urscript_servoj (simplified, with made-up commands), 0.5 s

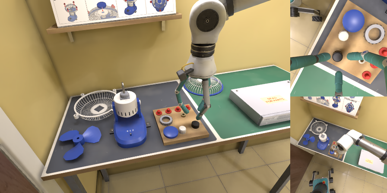R joints 76 65 -97 104 -101 72 -113, 438 -300 86, -1 0 -100, 89 -45 0, 37, tips 0 -25 199, 22 13 200, -22 13 200. Torso joints 420. Base. Camera 182 63 454, 69 -45 -57, -59 -80 -8
servoj([1.3276, 1.1429, -1.6999, 1.8099, -1.7695, 1.2550, -1.9700])
rq_move(201)
set_thumb([0.000, -0.025, 0.199])
set_index([0.022, 0.013, 0.200])
set_middle([-0.022, 0.013, 0.200])
set_torso([0.420])
set_base([0.000, 0.000, 0.0000])

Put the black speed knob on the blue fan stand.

servoj([1.3002, 1.1415, -1.7078, 1.7927, -1.7880, 1.2198, -1.9774])
rq_move(200)
set_thumb([0.000, -0.025, 0.200])
